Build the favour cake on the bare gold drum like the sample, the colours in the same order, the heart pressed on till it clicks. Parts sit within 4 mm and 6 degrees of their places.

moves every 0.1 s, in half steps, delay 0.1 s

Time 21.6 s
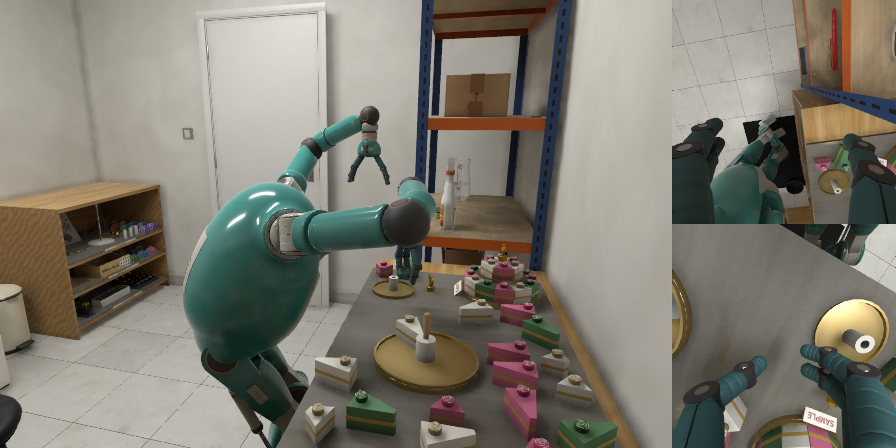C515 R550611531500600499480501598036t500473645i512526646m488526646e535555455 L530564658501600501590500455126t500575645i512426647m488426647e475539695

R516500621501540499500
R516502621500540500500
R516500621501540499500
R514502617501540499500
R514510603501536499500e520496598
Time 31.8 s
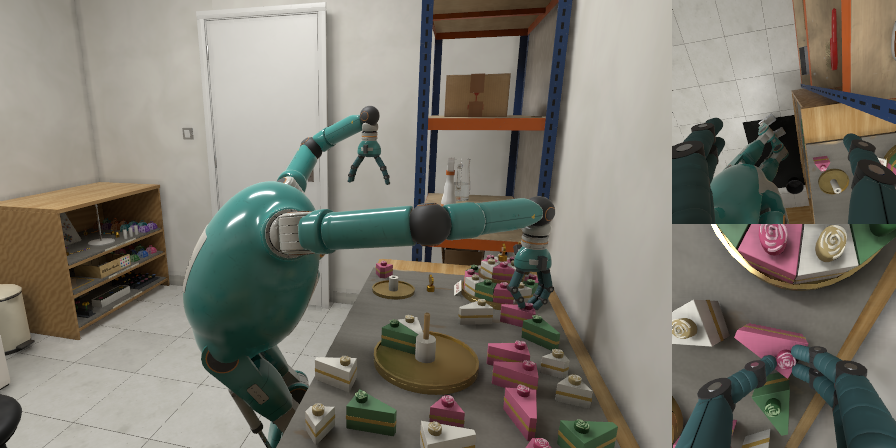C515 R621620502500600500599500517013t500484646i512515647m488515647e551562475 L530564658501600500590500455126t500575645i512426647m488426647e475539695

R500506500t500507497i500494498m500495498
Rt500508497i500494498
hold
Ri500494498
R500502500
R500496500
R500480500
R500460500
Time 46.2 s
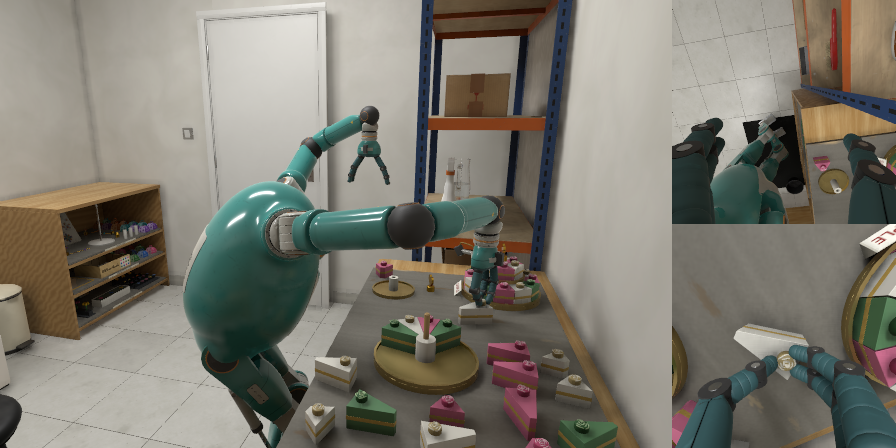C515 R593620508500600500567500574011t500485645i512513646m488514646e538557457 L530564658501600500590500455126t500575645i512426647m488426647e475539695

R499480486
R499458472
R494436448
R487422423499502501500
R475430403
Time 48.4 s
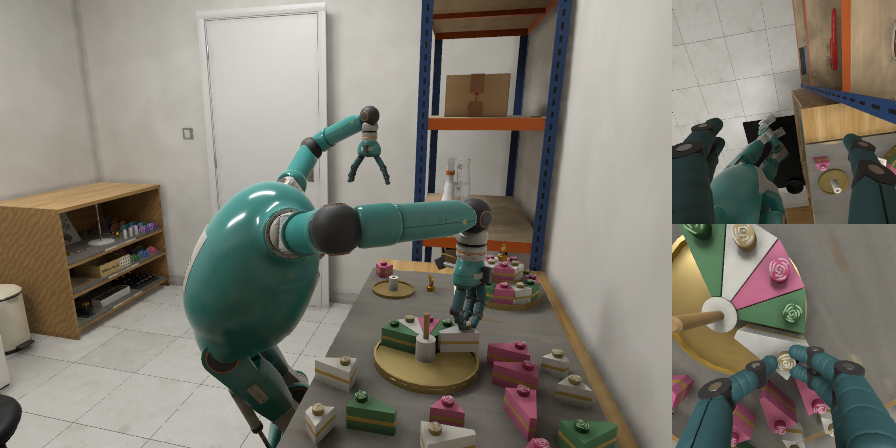C515 R570613463500600500569501572011t500485645i512513646m488513646e501553435 L530564658501600500590500455126t500575645i512426647m488426647e475539695

R493508504
R497510503
R499512501
R500510500
R500508500
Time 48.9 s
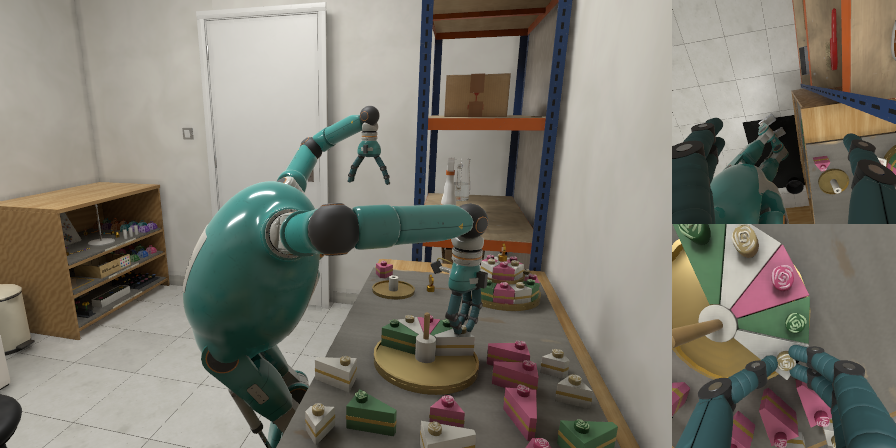C515 R568616465499600500569501573011t500485645i512513646m488513646e500553434 L530564658501600500590500455126t500575645i512426647m488426647e475539695

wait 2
Rt500506498i500496499m500496499
R500502500t500502500i500499500m500499500
Rt500499500i500501500m500501500
Rt500498500i500502500m500502500
R500500500t500496500i500503500m500503500
R500496500t500495500i500505500m500505500
R500490500t500489500i500512500m500512500
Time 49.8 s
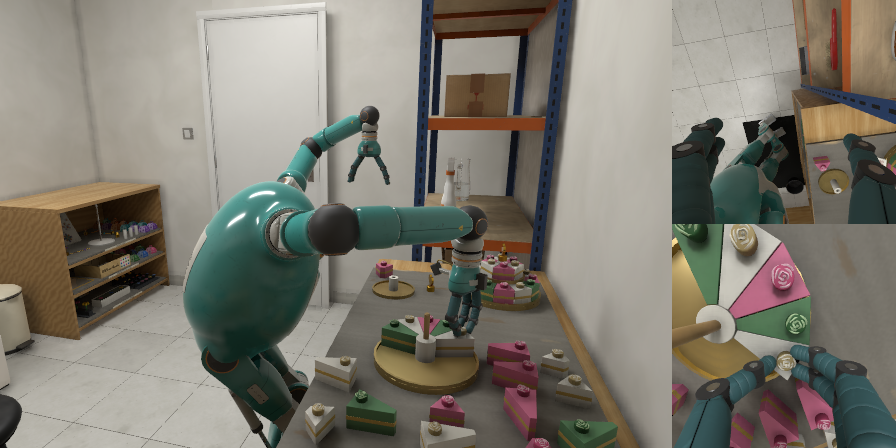C515 R568617465499600500569501573016t500482645i512516646m488516646e500553434 L530564658501600500590500455126t500575645i512426647m488426647e475539695

R503482500t500492500i500510500m500510500
R515478495499506499500m500506500
R531478490499516499500i500502500
R559486481500532500500
R585496470500544500500
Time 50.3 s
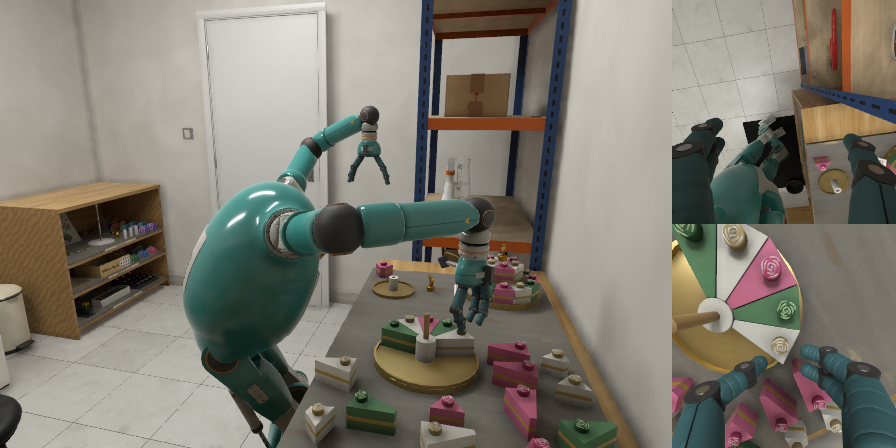C515 R573612463499600500575501567035t500473645i512526646m488526646e503553435 L530564658501600500590500455126t500575645i512426647m488426647e475539695

R596508467500550500500e575508531
R592516468499548499500
R568516476497536497500
R542518484499524499500
R521510492
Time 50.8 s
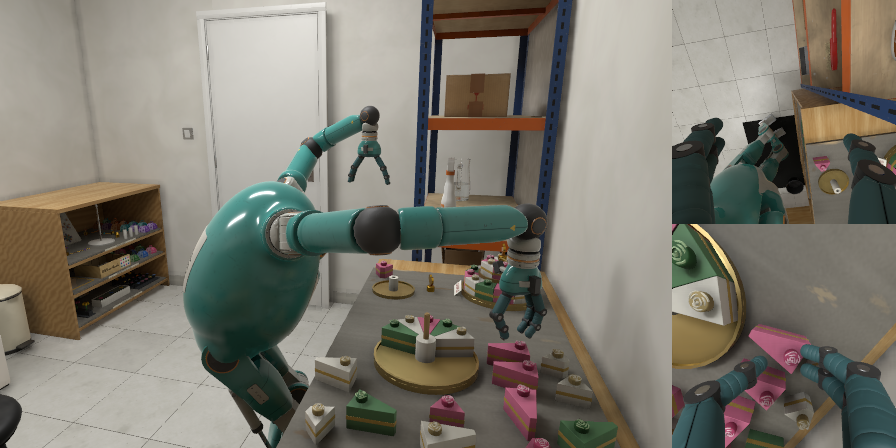C515 R595615456499600500595501533035t500473645i512526646m488526646e521556443 L531564658501600500590500455126t500575645i512426647m488426647e475539695

hold
R500500500499500499500
hold
hold
R500510500t500503500i500496500m500497500
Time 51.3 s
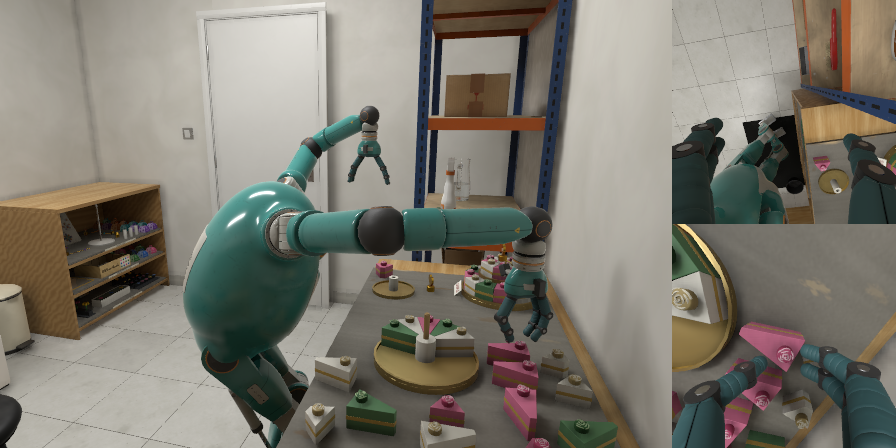C515 R597616455500600499595500530035t500473645i512526646m488526646e523556444 L530564658501600500590500455126t500575645i512426647m488426647e475539695

R500522500t500511500i500489500m500489500
R499522499i500489500m500489500
R500516500t500511500i500489500m500489500
R500510500t500502499i500498499m500498499
Rt500499500i500500501m500498500
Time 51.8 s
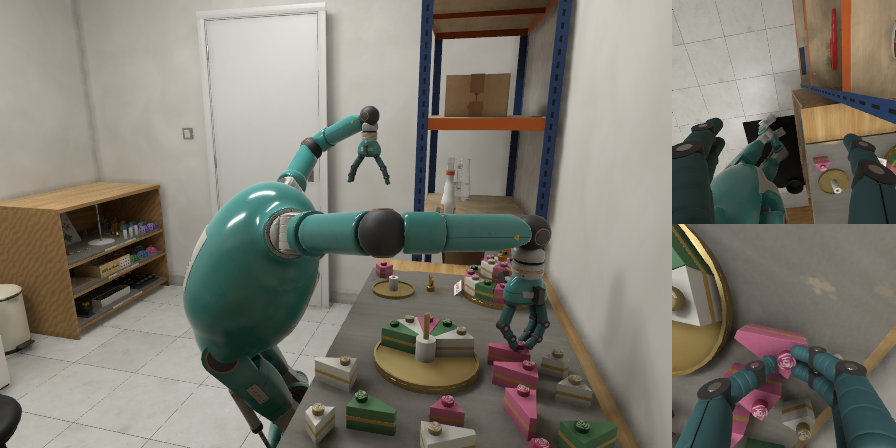C515 R597620455500600499595500530013t500484645i512514647m488515646e523557444 L530564658501600500590500455126t500575645i512426647m488426647e475539695

Rt500502499i500498499
R500504500t500506499i500496499m500496499
Rt500509497i500494498m500494498
hold
R500502500m500494498
R500496500
R500482500
R499462499
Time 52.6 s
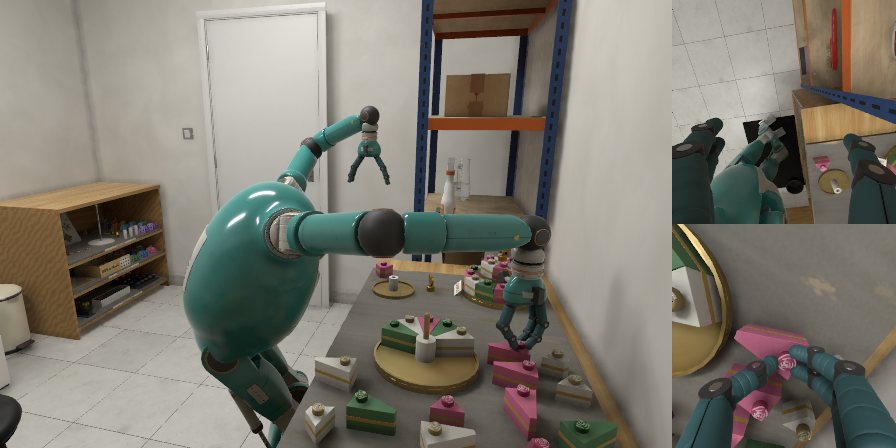C515 R597620455500600499595500530011t500486645i512514646m488514646e523557444 L530564658501600500590500455126t500575645i512426647m488426647e475539695

R497446497
R493440493
R482452484
R468474473
R449490466
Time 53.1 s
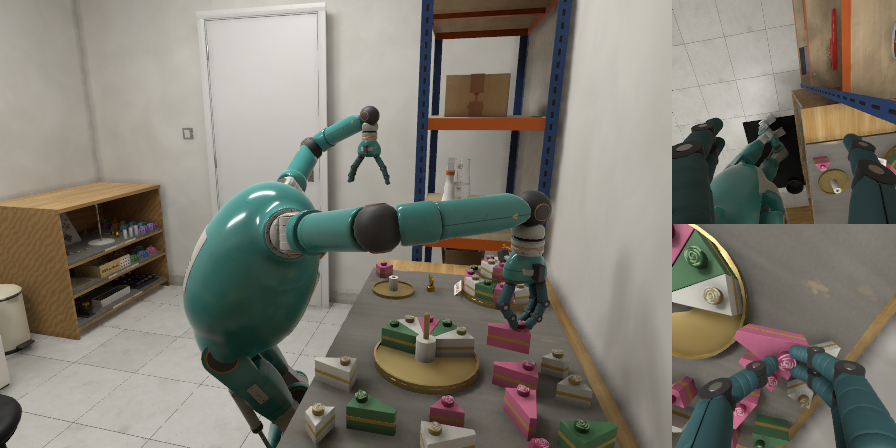C515 R594607452500600499595500530011t500486645i512514646m488514646e521555443 L530564658501600500590500455126t500575645i512426647m488426647e475539695

R432498470501502501500
R422500487
R422504504500502500500
R435512516
R453524522
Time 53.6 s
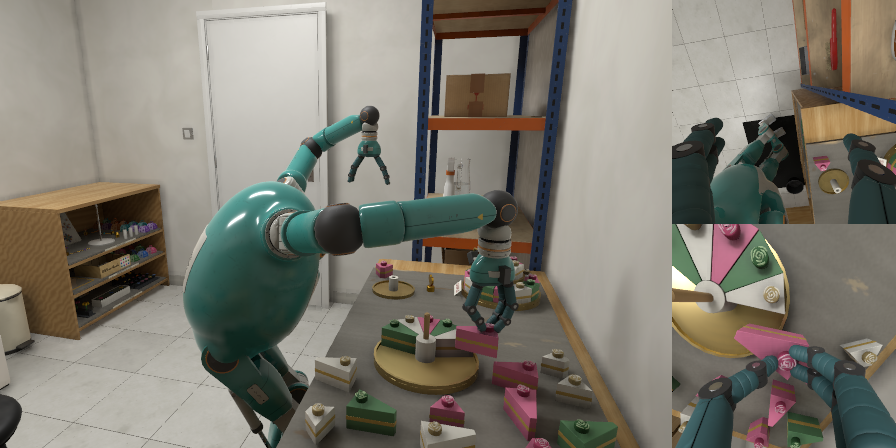C515 R575607449500600499596500529011t500486645i512514646m488514646e503553435 L530564658501600500590500455126t500575645i512426647m488426647e475539695

R472532515
R488530508
R497518503
hold
R500502500
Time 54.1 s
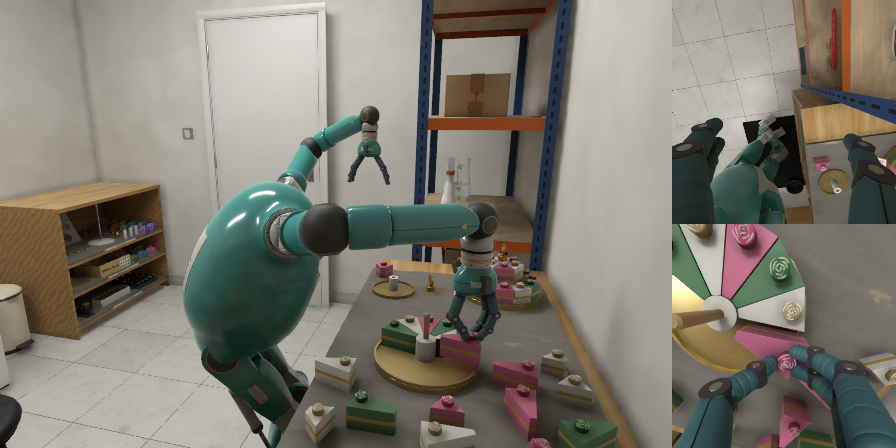C515 R570613452500600499596500529011t500486645i512514646m488514646e497553434 L530564658501600500590500455126t500575645i512426647m488426647e475539695

R500500500
R499500501
R495504506500502500500
R493510510
R495510509
R496508507
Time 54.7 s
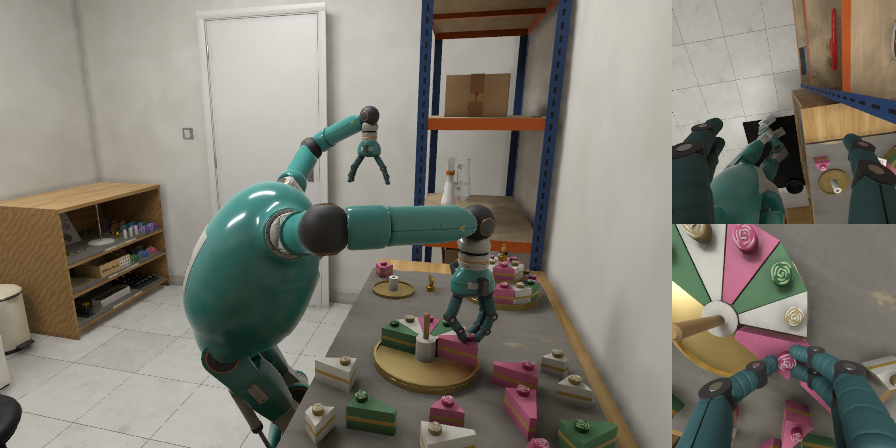C515 R569614453500600499596500528011t500486645i512514646m488514646e497553434 L530564658501600500590500455126t500575645i512426647m488426647e475539695

R499510504
R500512500
R500510500
R500508500
R500506500
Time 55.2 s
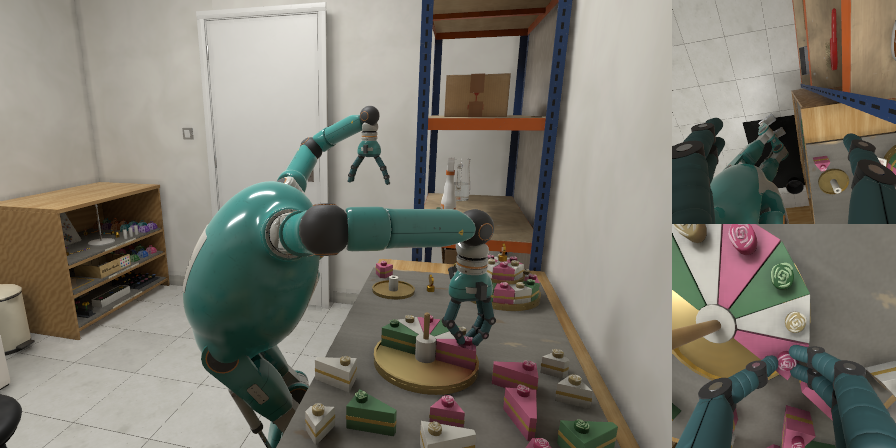C515 R568617454500600500596500528011t500486645i512514646m488514646e496553434 L530564658501600500590500455126t500575645i512426647m488426647e475539695

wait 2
R500502500t500505499i500496499m500495499
Rt500502500i500499500m500498500
R500500500t500499500i500501500m500501500
Rt500498500i500502500m500502500e501508499
R500500500t500497500i500503500m500504500
R500496500t500495500i500505500m500505500
R500486500t500489500i500510500m500510500
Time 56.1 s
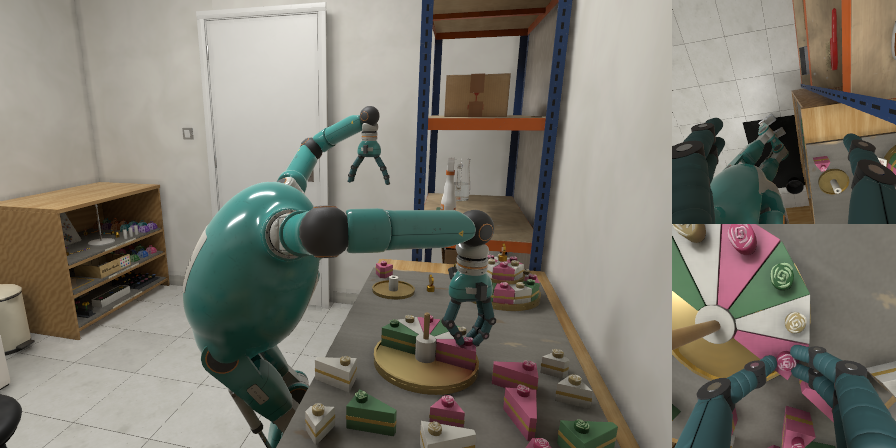C515 R568617454500600500596500528015t500483645i512516646m488516646e497554433 L530564658501600500590500455126t500575645i512426647m488426647e475539695

R501476501t500491500
R512474505500502500500
R524478512500504500500
R546488521500508500500
R568496530500512500500
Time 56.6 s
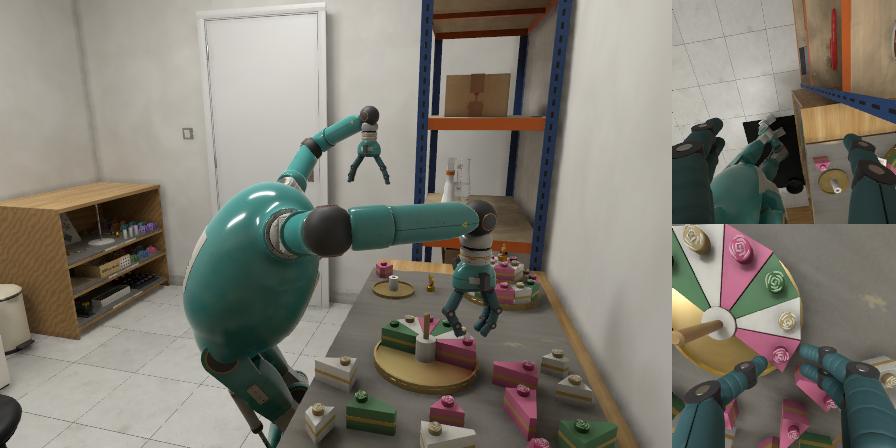C515 R571612455500600500596500526035t500473645i512525646m488526646e499554434 L530564658501600500590500455126t500575645i512426647m488426647e475539695

R588500541500514500500
R598500547500516500500
R591504543500514500500e588502549
R576506535499512499500
R553504525499510499500
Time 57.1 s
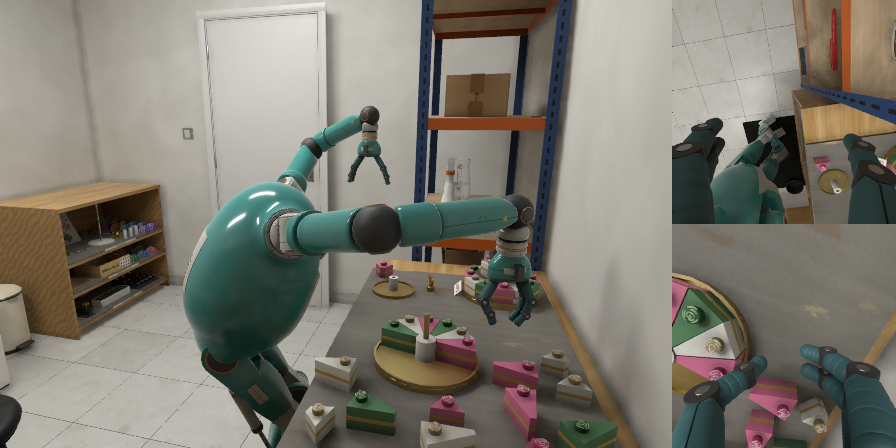C515 R593612466499600500599501514035t500473645i512525646m488526646e522555444 L531564658501600500590500455126t500575645i512426647m488426647e475539695

R533506514
R514504505
R504502501
hold
hold
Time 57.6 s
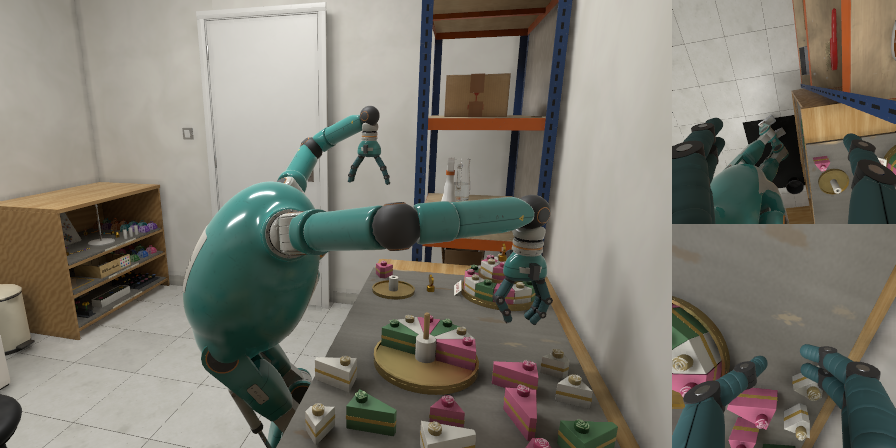C515 R602613469499600499600501509035t500473645i512525646m488526646e530556450 L530564658501600500590500455126t500575645i512426647m488426647e475539695

B499499500
B496495502
B492489504
B489482506
B486476507
B483472508
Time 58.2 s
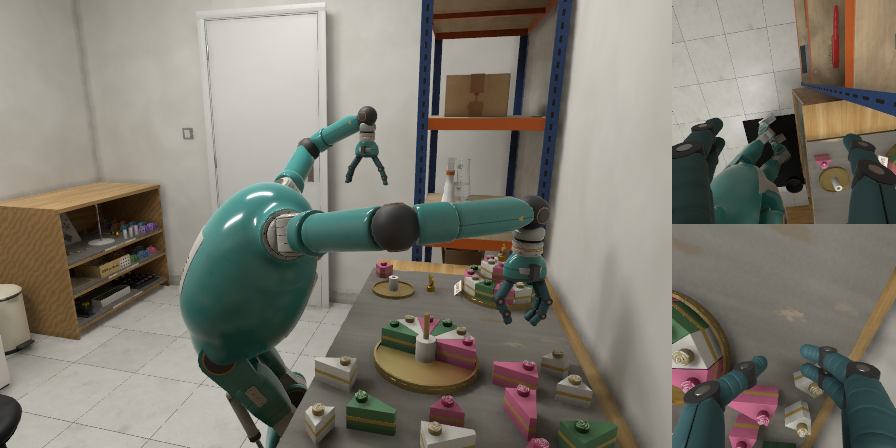C515 R601613467499600499599501511035t500473645i512525646m488526646e529556446 L527564655501600500590500456126t500575645i512426647m488426647e471539691

B481469509
B480466510
B479465511
B478464511
B479466510
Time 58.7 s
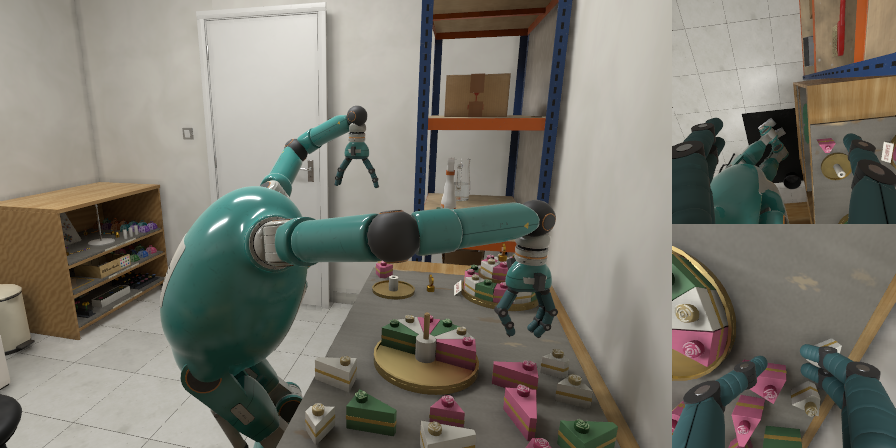C515 R597613453499600499599501514035t500473645i512525646m488526646e526556430 L517564638501600500592500460126t500575645i512426647m488426647e460539672

B480468510
B482471509
B485474508
B487479507
B491485505
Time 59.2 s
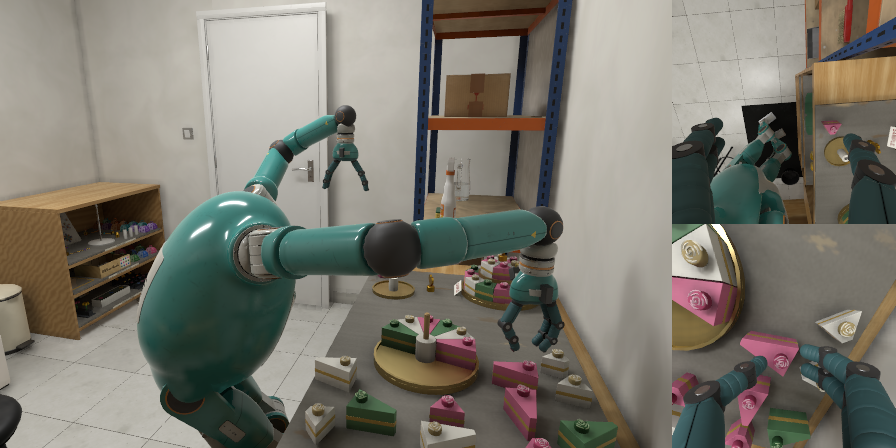C515 R594613439500600499598501518035t500473645i512525646m488526646e524556414 L507564622501600501593500463126t500575645i512426647m488426647e449539654

B494491503
hold
hold
hold
hold
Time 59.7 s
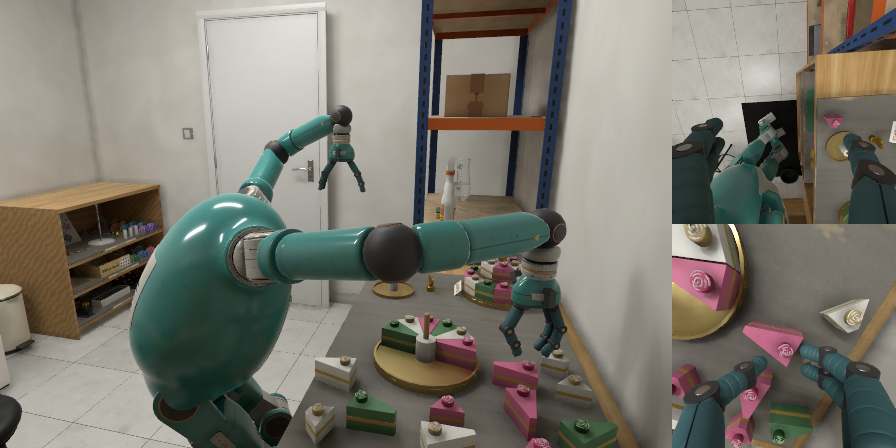C515 R593613436500600499598501519035t500473645i512525646m488526646e523556410 L505564618501600501593500464126t500575645i512426647m488426647e446539649

hold
R499506499
R500512500
R500514500
R497512500500498500500
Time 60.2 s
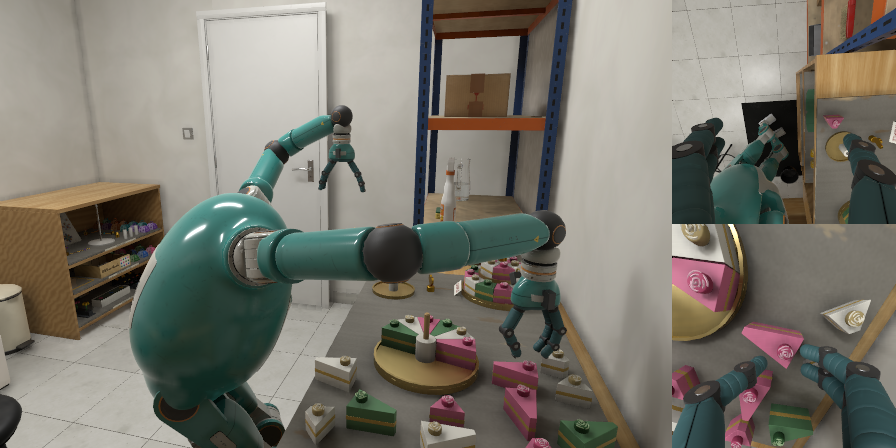C515 R593614436500600499598501519035t500473645i512525646m488526646e523556410 L505564618501600500593500464126t500575645i512426647m488426647e446539649

R499508499
hold
hold
hold
R499512499t500507500i500492500m500492500
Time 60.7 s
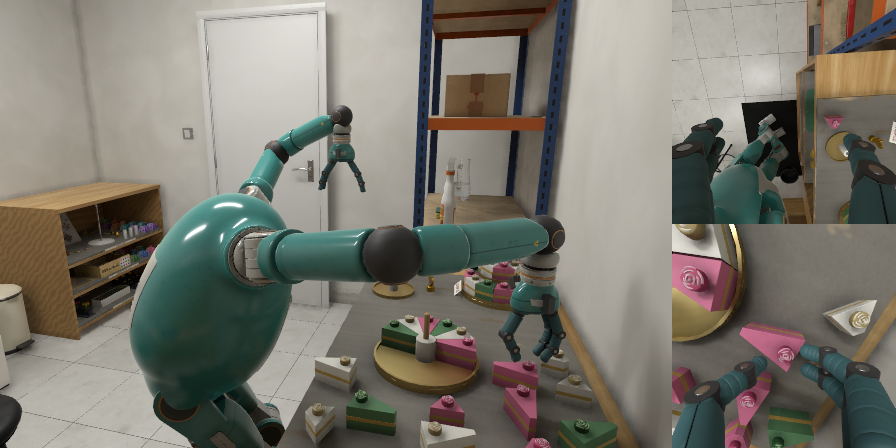C515 R593616436500600499598501520035t500473645i512525646m488526646e523557410 L505564618501600500593500464126t500575645i512426647m488426647e446539649

R499524499t500511500i500489500m500488500
R499524499t500511500i500489500m500488500
R500516500t500503500i500499500m500499500
R500510500t500503499i500497499m500497499
R500506500t500506498i500494498m500495498
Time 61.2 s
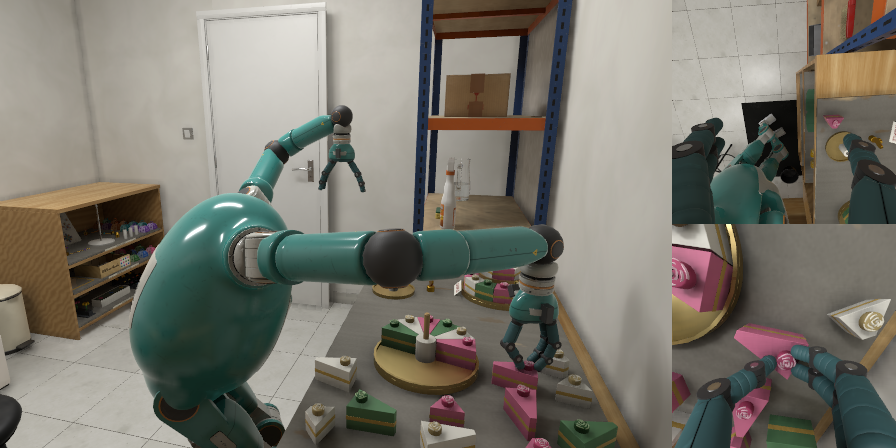C515 R593620436500600499598501519015t500483645i512516646m488516646e523558409 L505564618501600500593500464126t500575645i512426647m488426647e446539649

Rt500508497i500493498m500493498
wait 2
Rt500506498
R500502500
R500498500
R497486500500502500500
R493470496500506500500
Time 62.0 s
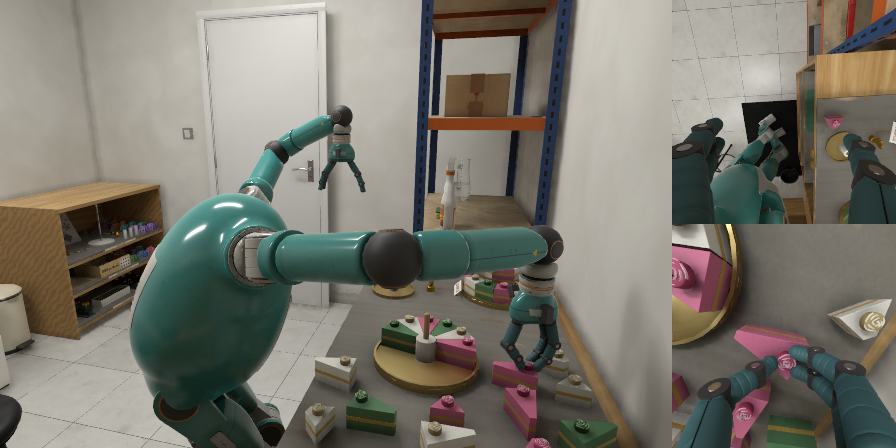C515 R593620436499600499598501519011t500485644i512514646m488514646e523558409 L505564618501600500593500464126t500575645i512426647m488426647e446539649

R478454491500516500500
R464446486500530500500
R446450482500546500500
R429462480500560500500
R417478483500568500500
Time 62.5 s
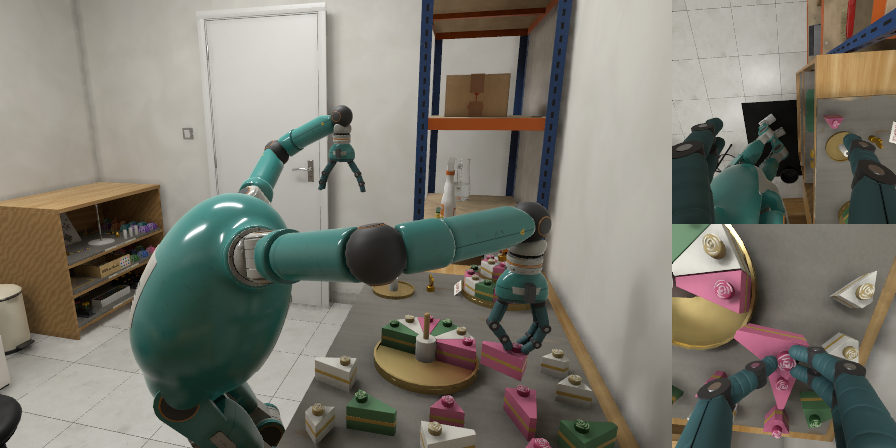C515 R583608433500600499600500491011t500485644i512513646m488514646e516554404 L505564618501600500593500464126t500575645i512426647m488426647e446539649

R415492489501572501500
R415500497501574501500
R414502504501576501500
R413502514499576501500
R416504520499572501500
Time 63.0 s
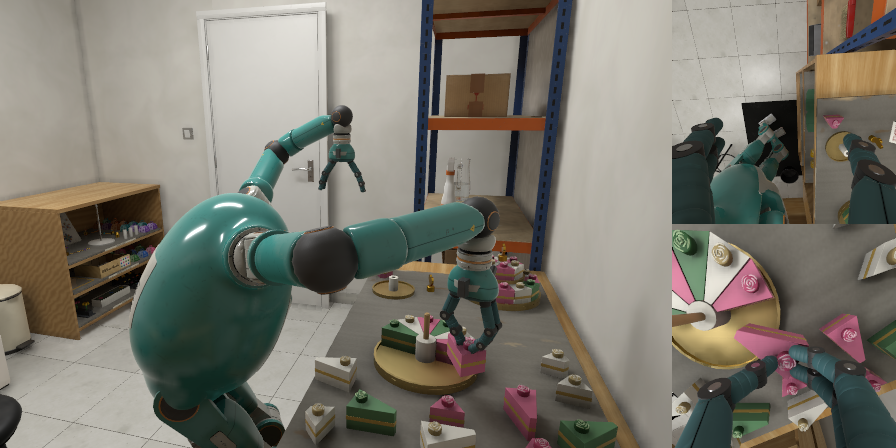C515 R559606431500600499571500430011t500485644i512513646m488514646e498553393 L505564618501600500593500464126t500575645i512426647m488426647e446539649

R427516522501564501500e456506483
R440526523501554501500
R460530520501538501500
R475526512500524500500
R489514506500512500500
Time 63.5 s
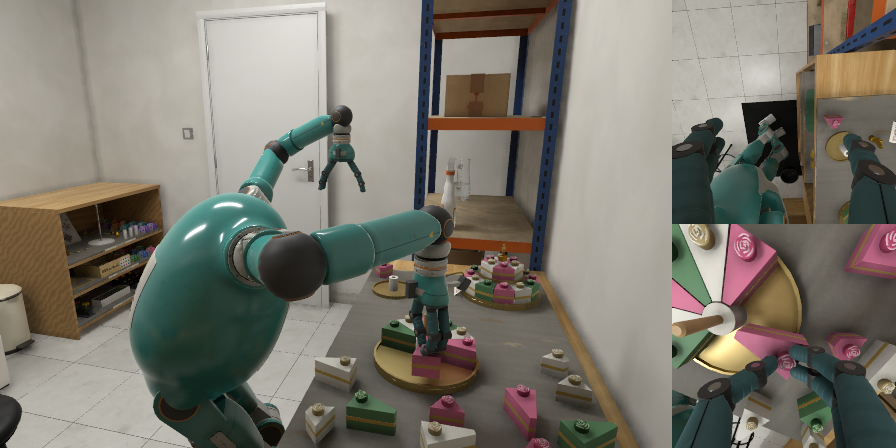C515 R543612437499600499531499405011t500485644i512513646m488514646e487554389 L505564618501600500593500464126t500575645i512426647m488426647e446539649

hold
hold
hold
R503506506501498501500
R505510510
R505510510499498501500
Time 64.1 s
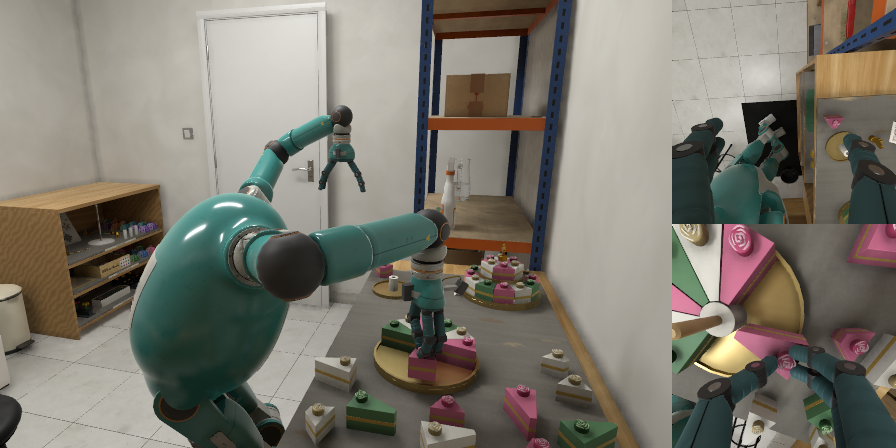C515 R542613438499600499528500404011t500485644i512513646m488514646e486554389 L505564618501600500593500464126t500575645i512426647m488426647e446539649

R503508506
R500510503
R500512500
R500510500
R500508500
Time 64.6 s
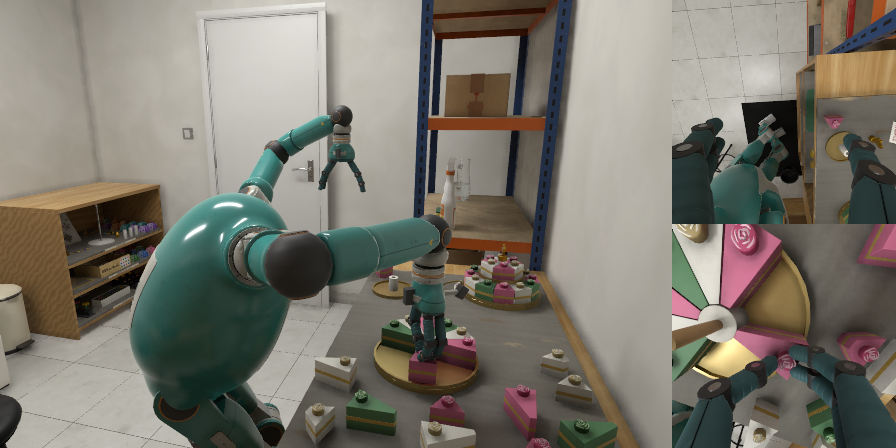C515 R543616439498600499528499404011t500485644i512513646m488514646e488553390 L505564618501600500593500464126t500575645i512426647m488426647e446539649

hold
hold
Rt500505499i500497499m500496499
R500498500t500502500i500499500m500499500
Rt500499500i500501500m500501500
Rt500498500i500502500m500502500
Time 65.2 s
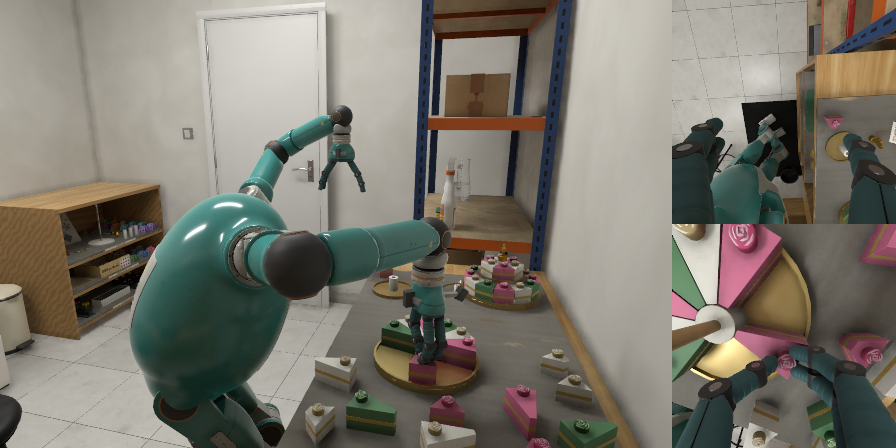C515 R543617439498600499529499404012t500485645i512514646m488514646e488553390 L505564618501600500593500464126t500575645i512426647m488426647e446539649

R501498499t500497500i500503500m500503500
R501496499t500496500i500504500m500504500
R503494500t500491500i500509500m500509500
R510490501500504500500i500508500
R532488497500514500500t500494500i500507500m500506500
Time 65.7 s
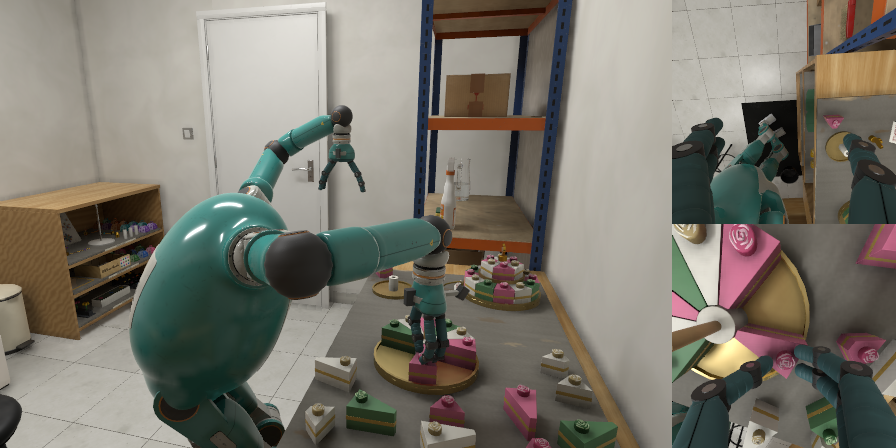C515 R543616439498600499528499404026t500478645i512521646m488521646e488553390 L505564618501600500593500464126t500575645i512426647m488426647e446539649

R558490491500524500500m500503500
R583494481500534500500m500502500
R602498472500544500500
R610500458500552497500
R610500444500556497500
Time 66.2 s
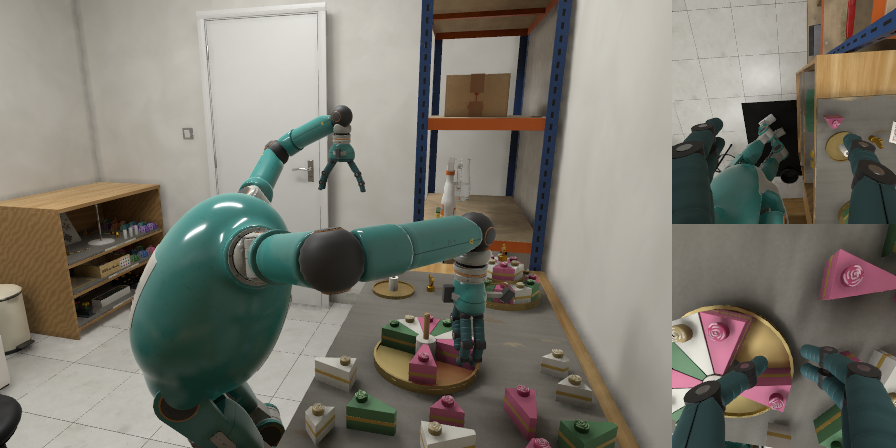C515 R564614434498600499498499400035t500474645i512526646m488526646e500553394 L505564618501600500593500464126t500575645i512426647m488426647e446539649

R599498431499556499500
R592500419499556499500
R579500407497556497500e542506528
R566500397497554497500e541504530
R553502399497548497500
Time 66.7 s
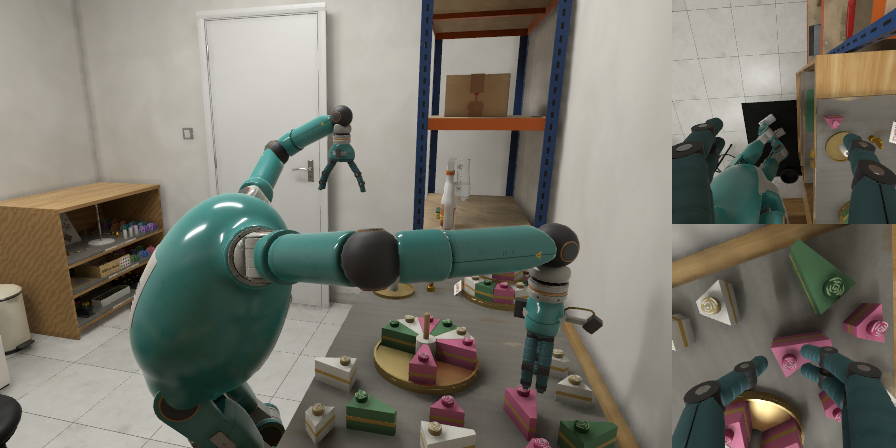C515 R589614413498600500448499415035t500474645i512526646m488526646e515556402 L505564618501600500593500464126t500575645i512426647m488426647e446539649

R539506408497540497500
R523508434497528497500
R511508459499516499500
R506504479499508499500
hold
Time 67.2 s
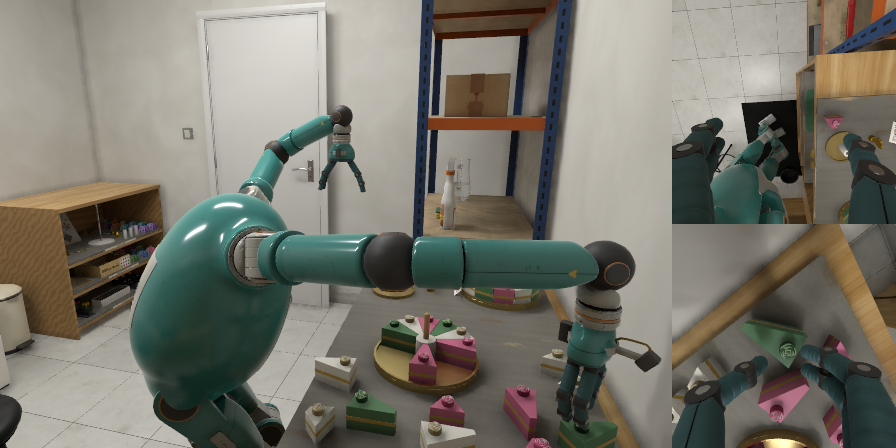C515 R597616395499600499426499432035t500474645i512526646m488526646e523559409 L505564618501600500593500464126t500575645i512426647m488426647e446539649

hold
hold
R500512497t500503500i500497500m500496500
R500522497501500501500t500511500i500489500m500488500
R501522499
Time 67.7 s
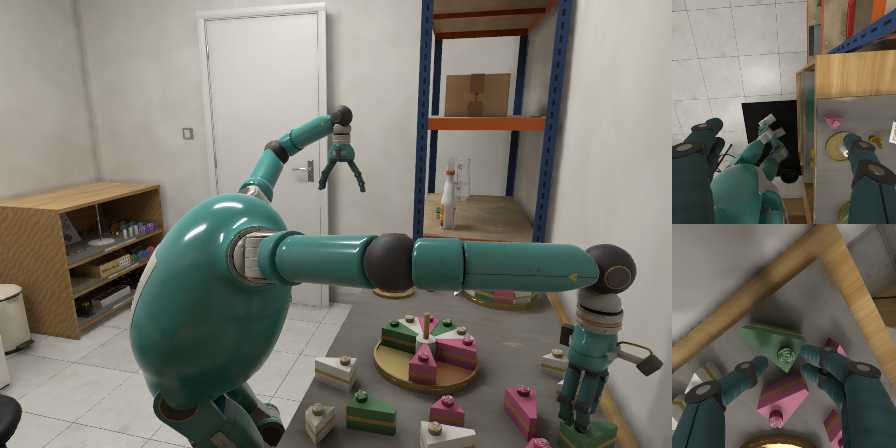C515 R597617394499600499426498433032t500475645i512525646m488524646e524560409 L505564618501600500593500464126t500575645i512426647m488426647e446539649

R501516499t500511500i500489500m500489500
R500510500t500501500i500499500m500498500
R500506500t500504498i500497499m500497498
Rt500507497i500496498m500494497
hold
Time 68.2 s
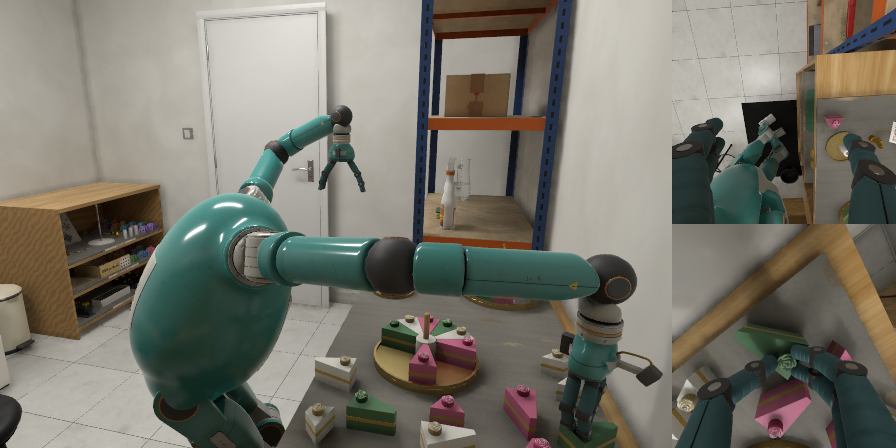C515 R597620394499600500426499433013t500485644i512515646m488515646e524561409 L505564618501600500593500464126t500575645i512426647m488426647e446539649

Ri500496499
hold
R499502499
R499496499500500500500i500496499
R497480500500498500500
R494460503500494500500
R483440512500480500500
R468432522500464500500
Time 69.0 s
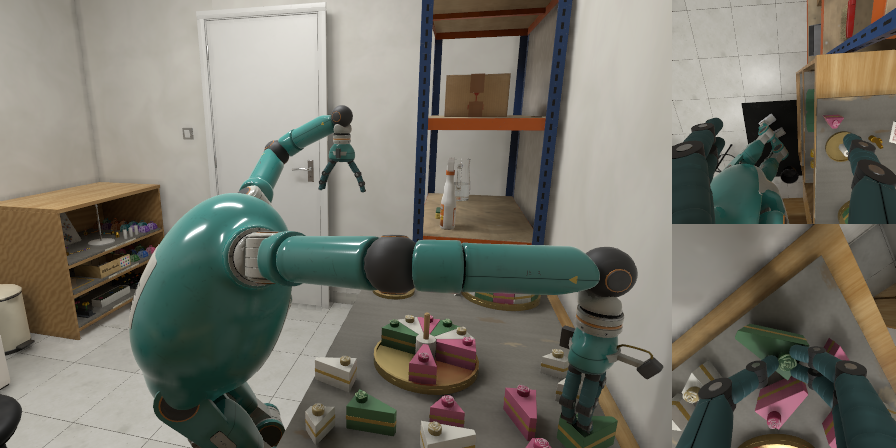C515 R596616395499600500427499431011t500486644i512514646m488514646e523560409 L505564618501600500593500464126t500575645i512426647m488426647e446539649

R453442533500444500500t500503499i500498499m500496499
R444460543500426500500
R440480553501416501500t500504499i500497499
R440494559501412501500t500505498i500496499m500495499
R443500564501410501500t500506498
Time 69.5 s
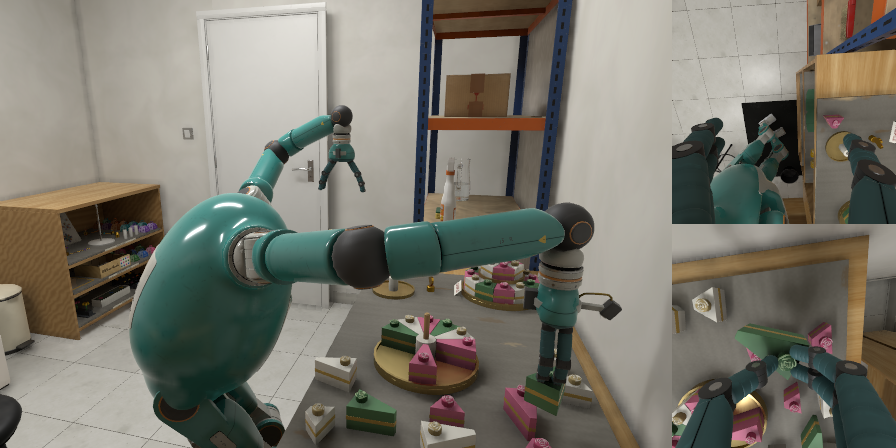C515 R584603404499600499476499403012t500485645i512514646m488514646e510554399 L505564618501600500593500464126t500575645i512426647m488426647e446539649

R447500568501410501500m500494499
R453500571501408501500t500507497i500495498m500494498
R459502574501410501500t500507498
R462512576501412501500
R467520579501412501500
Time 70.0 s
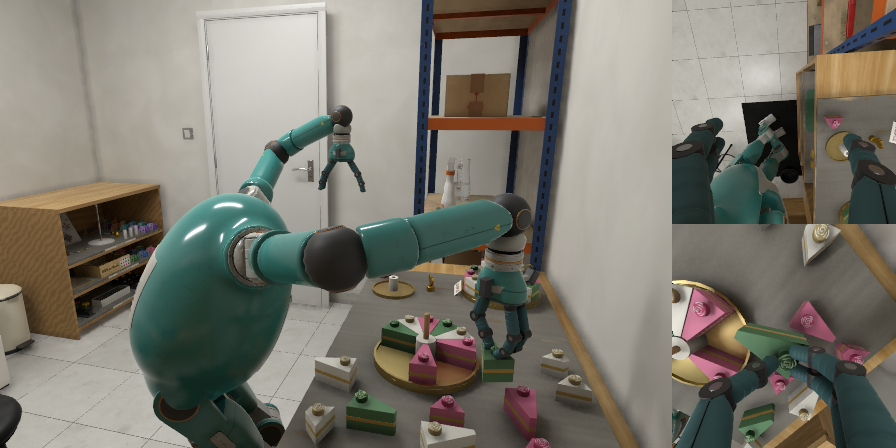C515 R570603423500600499557499418011t500486645i512514646m488514646e501553395 L505564618501600500593500464126t500575645i512426647m488426647e446539649

R474532572500422503500
R482538560500436500500t500506498i500496499
R489536544500454500500t500504498i500497499m500496498
R494526527501472501500
R498514511501488501500
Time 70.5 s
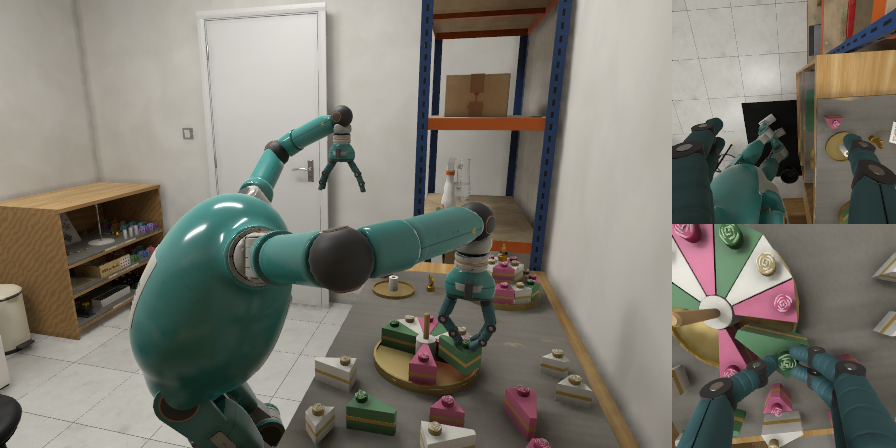C515 R563611440500600499596500470011t500486645i512514646m488514646e504554396 L505564618501600500593500464126t500575645i512426647m488426647e446539649

R499504501
R500500500
hold
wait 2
R499504507500498500500
R496510513
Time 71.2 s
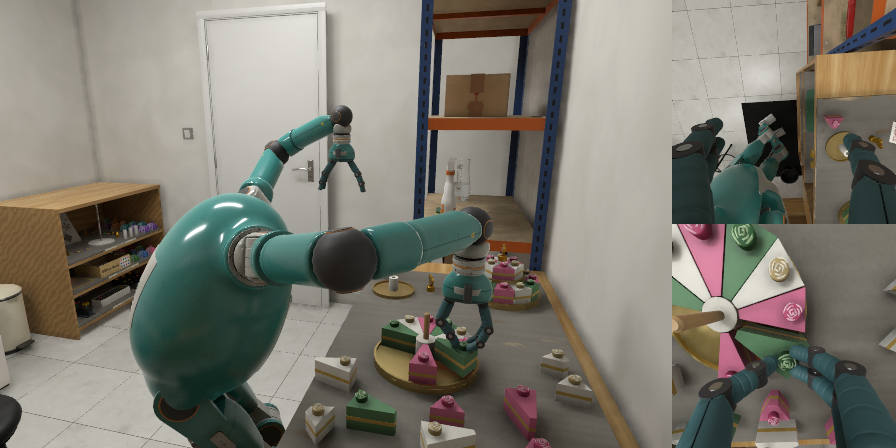C515 R563613442499600499597501476011t500486645i512514646m488514646e504554396 L505564618501600500593500464126t500575645i512426647m488426647e446539649

R499510513501498499500
R500508508
R500510503
R501512501
R501510501
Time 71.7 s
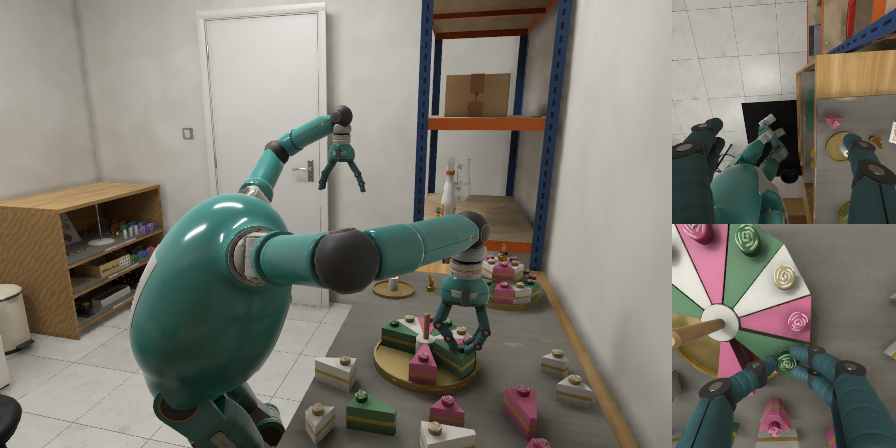C515 R562616444500600500597500477011t500485645i512514646m488514646e505554396 L505564618501600500593500464126t500575645i512426647m488426647e446539649

R500508500
hold
hold
Rt500504499i500498500m500497500
Rt500501500i500499500m500499500
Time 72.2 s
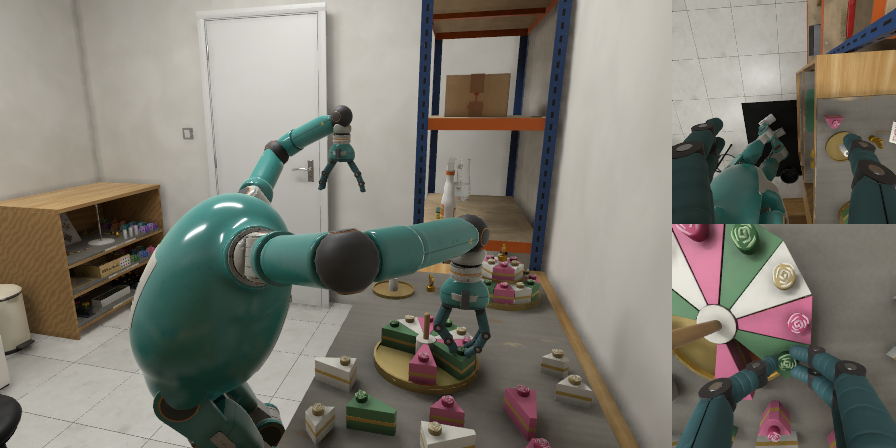C515 R563617445500600500597500477011t500486645i512514646m488514646e505555396 L505564618501600500593500464126t500575645i512426647m488426647e446539649

R500500500t500499500i500501500m500501500
Rt500498500i500502500m500502500
R500498500t500497500i500503500m500503500
R500496500t500496500i500505500m500505500
R500490497500502500500t500490500i500509500m500510500
R501484493500506500500m500508500
